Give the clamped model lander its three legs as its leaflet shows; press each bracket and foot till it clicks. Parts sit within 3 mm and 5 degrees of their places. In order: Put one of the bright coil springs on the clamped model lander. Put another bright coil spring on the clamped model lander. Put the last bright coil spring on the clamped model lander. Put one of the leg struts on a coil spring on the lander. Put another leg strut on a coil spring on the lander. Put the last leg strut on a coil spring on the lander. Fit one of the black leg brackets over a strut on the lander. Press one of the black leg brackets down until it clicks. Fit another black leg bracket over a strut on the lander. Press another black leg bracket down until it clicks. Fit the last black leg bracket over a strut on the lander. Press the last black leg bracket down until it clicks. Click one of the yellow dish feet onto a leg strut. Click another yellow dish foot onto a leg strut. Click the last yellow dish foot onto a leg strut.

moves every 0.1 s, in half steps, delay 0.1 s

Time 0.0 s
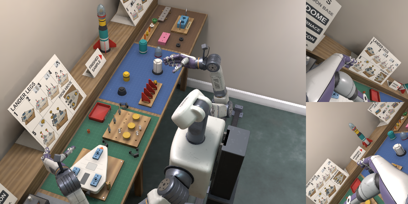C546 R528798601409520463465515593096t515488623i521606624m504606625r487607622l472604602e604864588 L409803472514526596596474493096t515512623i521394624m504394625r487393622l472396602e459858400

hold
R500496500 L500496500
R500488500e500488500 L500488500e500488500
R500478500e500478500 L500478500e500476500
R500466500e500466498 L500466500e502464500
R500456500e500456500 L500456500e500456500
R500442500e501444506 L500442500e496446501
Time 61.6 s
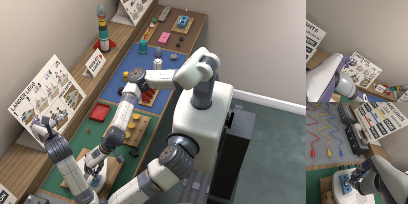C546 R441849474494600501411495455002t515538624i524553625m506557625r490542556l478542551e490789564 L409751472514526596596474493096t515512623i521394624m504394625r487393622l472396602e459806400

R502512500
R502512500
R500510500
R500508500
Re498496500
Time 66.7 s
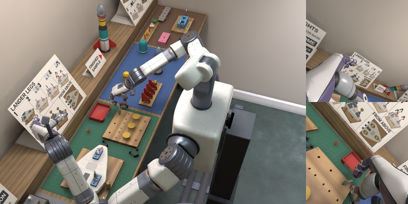C546 R461857590500600500400500506025t515527624i524567625m507567625r490541566l479539560e555774617 L409751472514526596596474493096t515512623i521394624m504394625r487393622l472396602e459806400

R498544498t500499500l501500500
R500540500r500500501l500500501
R502534500
R500526500
R500522500
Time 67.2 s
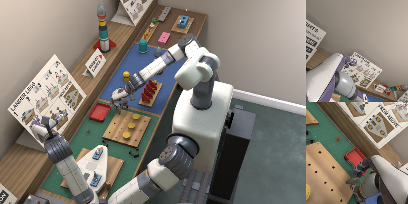C546 R460866590500600500400500506023t515528624i524565625m507566625r490540566l479539559e552778616 L409751472514526596596474493096t515512623i521394624m504394625r487393622l472396602e459806400

R500512500
hold
hold
hold
Rt500504500i500496500m500495500
hold
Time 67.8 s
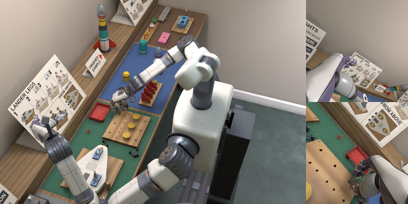C546 R460869590500600500400500506023t515528624i524565625m507566625r490540566l478539560e551780616 L409751472514526596596474493096t515512623i521394624m504394625r487393622l472396602e459806400

Rt500504500i500495500m500495500
Rt500504500i500495500m500495500
Ri500495500m500495500
Rt500503500i500495500m500495500
Rt500503500i500495500m500495500
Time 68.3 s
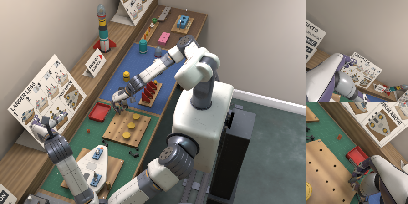C546 R460869590500600500400500506010t515534624i524558625m507558625r490540566l478539560e551779616 L409751472514526596596474493096t515512623i521394624m504394625r487393622l472396602e459806400

Rt500504500i500495500m500495500
Rt499500500i500497500m500499500
Rt500505499i499498499m499498499
Rt501510497i499497498m499497497r500500497l501500497
Rt502513496i499496498m499495497
